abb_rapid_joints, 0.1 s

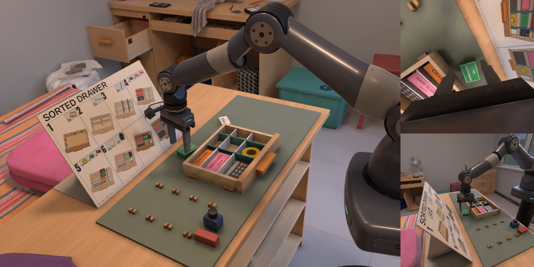R joints 15 70 46 0 64 -73, 662 -155 63, 0 0 -100, 85 -52 0, 58. Torso joints 512. Base. Camera 284 801 741, 26 -81 -53, -96 -26 -7
MoveAbsJ [14.6,69.8,46.1,0.3,63.9,-73.4], vmax, fine, tool0;
g_MoveTo 57.8;
Set_torso [512.1];
Set_base [0.0,0.0,0.0];

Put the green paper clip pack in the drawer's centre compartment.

MoveAbsJ [14.6,70.1,46.0,0.3,63.7,-73.4], vmax, fine, tool0;
Set_base [-0.1,0.0,0.0];
